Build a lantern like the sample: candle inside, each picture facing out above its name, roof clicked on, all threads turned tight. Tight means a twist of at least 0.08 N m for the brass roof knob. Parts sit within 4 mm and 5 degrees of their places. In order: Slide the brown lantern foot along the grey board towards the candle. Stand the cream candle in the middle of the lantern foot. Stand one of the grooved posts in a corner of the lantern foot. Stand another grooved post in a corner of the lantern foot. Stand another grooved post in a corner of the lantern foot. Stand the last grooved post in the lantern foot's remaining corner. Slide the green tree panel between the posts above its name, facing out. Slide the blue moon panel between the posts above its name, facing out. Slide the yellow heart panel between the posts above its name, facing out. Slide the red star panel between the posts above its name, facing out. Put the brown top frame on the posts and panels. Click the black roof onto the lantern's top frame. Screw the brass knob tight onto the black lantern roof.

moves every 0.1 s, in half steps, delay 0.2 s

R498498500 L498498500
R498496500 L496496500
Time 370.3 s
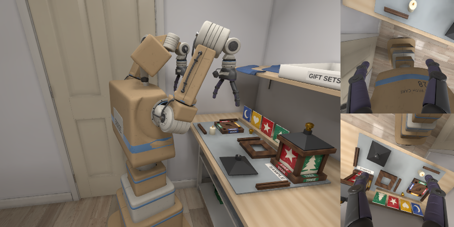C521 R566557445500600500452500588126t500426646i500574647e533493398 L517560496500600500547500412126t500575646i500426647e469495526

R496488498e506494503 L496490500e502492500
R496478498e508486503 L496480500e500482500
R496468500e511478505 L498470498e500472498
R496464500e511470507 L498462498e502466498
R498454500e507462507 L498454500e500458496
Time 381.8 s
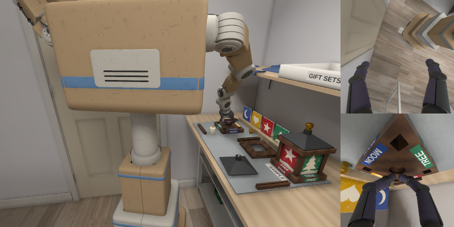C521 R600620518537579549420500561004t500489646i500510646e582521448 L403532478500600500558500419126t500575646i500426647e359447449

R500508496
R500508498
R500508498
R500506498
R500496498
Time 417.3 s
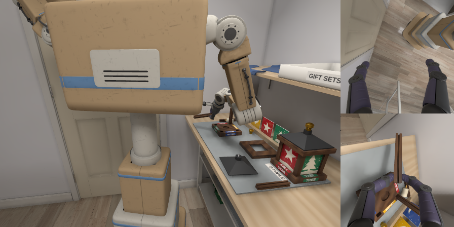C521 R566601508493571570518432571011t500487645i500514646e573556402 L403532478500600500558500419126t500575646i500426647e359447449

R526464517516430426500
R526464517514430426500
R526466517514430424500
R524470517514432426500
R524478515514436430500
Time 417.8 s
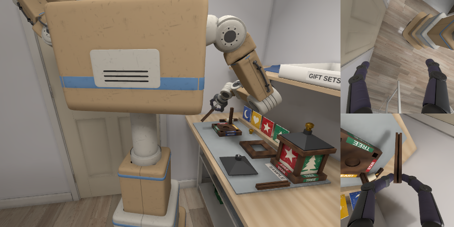C521 R574591515492566575426446540011t500487645i500514646e589546405 L403532478500600500558500419126t500575646i500426647e359447449

R524488514515440432500
R517504510510456449500
R511516505506472467500
R504518502504486483500
R500516498t500519491i500470484
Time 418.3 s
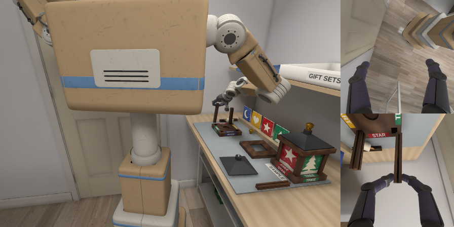C521 R579588519490562578401492494011t500487645i500514646e598537409 L403532478500600500558500419126t500575646i500426647e359447449

Rt500513494i500479490
Rt500511496i500482492
hold
hold
hold
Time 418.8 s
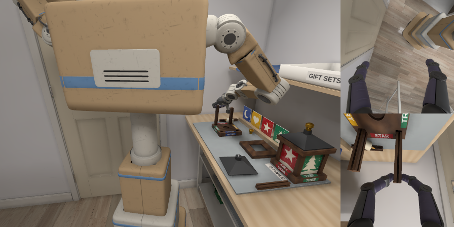C521 R579592519490561578401500488012t500486646i500514646e597538409 L403532478500600500558500419126t500575646i500426647e359447449

hold
R498498496
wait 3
R500496498500500498500
R500496500500498496500
hold
R500500498500498498500
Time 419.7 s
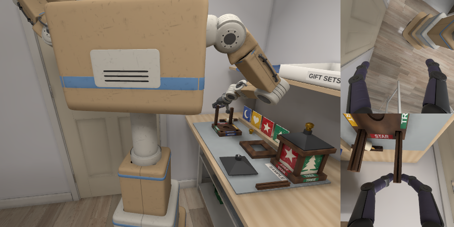C521 R579592519490562578401500488012t500485646i500514646e597538409 L403532478500600500558500419126t500575646i500426647e359447449

R500504498
R500508498
R500508498
R500508498
R498506498
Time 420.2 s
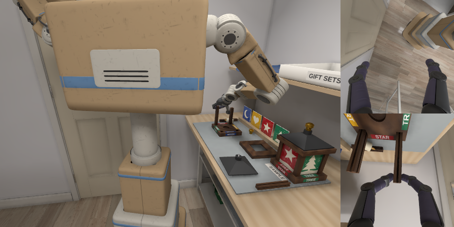C521 R579594519490562578401502486012t500485646i500514646e597538410 L403532478500600500558500419126t500575646i500426647e359447449

R498506498
R500508498
R500508498
R500508498
R500508496
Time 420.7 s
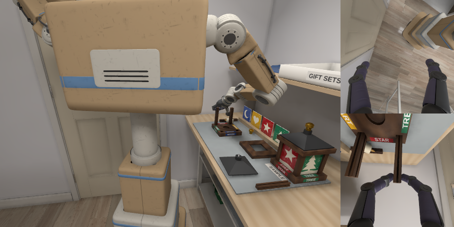C521 R579596519490562578401501486012t500485646i500514646e596539410 L403532478500600500558500419126t500575646i500426647e359447449

R500508496
R498506498
R498504498
R500496498t500516493i500478489
Rt500518492i500475488
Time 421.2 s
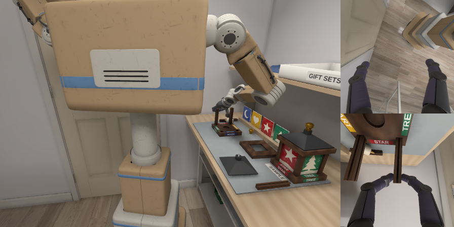C521 R579598519490562578401501487012t500485646i500514646e595540410 L403532478500600500558500419126t500575646i500426647e359447449

hold
Rt500517492
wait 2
Rt500515494i500478490
Rt500506498i500491497
Rt500499500i500501500
Rt500497500i500503500
Rt500496500i500504500
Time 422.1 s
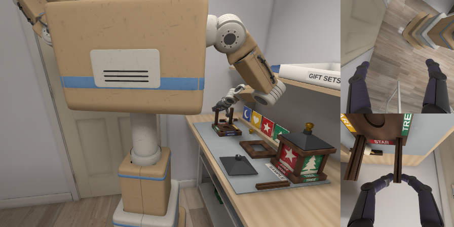C521 R579598519490562578401501486012t500485646i500514646e595540410 L403532478500600500558500419126t500575646i500426647e359447449

Rt500492500i500507500
hold
Rt500496500i500504500
hold
hold
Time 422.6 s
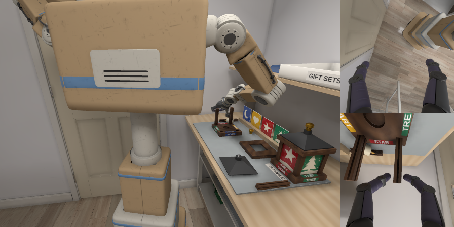C521 R579598519490562578401501486029t500476646i500522646e595540410 L403532478500600500558500419126t500575646i500426647e359447449

R498486496
R497472494
R491458487498496496500
R479452474493490493500
R455464453489482487500
R434486431482474482500
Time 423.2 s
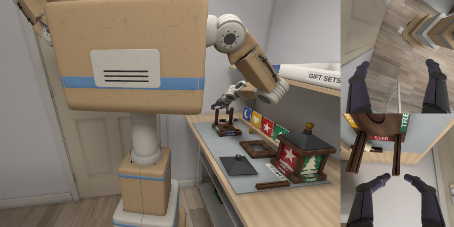C521 R579594518490563577401502485030t500476646i500523646e597538409 L403532478500600500558500419126t500575646i500426647e359447449

R423514418480470480500
R425528420482470482500
R439528436487476487500
R461518458491484493500
R479508478494492497500
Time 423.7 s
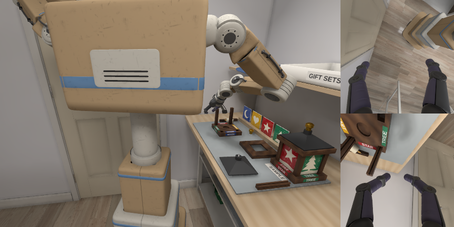C521 R561594500485575564409514462030t500476646i500523646e601535406 L403532478500600500558500419126t500575646i500426647e359447449

hold
R498498498
hold
hold
B504500503
B511501508
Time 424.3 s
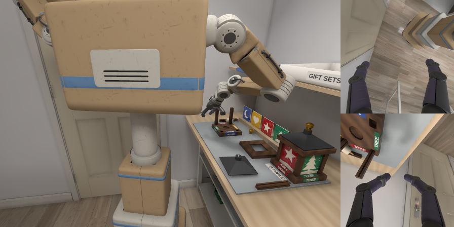C521 R557596496483578561411515457030t500476646i500523646e600535406 L403532478500600500558500419126t500575646i500426647e359447449

B518502514
B525503519
B532503524
B538503528
B542504531
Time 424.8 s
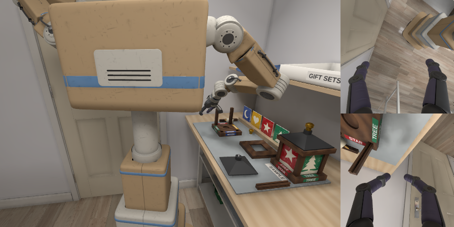C521 R555596503481578560412514454030t500476646i500523646e600535417 L401532481500600500561500420126t500575646i500426647e358447452

B544505533
B546505534
B546505534
B544505533
B542505532
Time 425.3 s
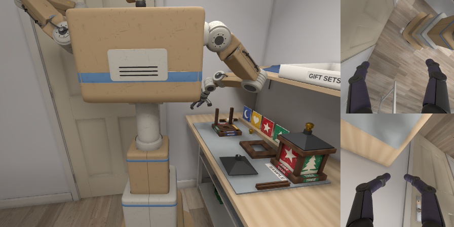C521 R544596532475578558418514445030t500476646i500523646e598535452 L393532493500600500569500427126t500575646i500426647e353447460

B536504527
B531503523
B525502519
B518502514
B510501507
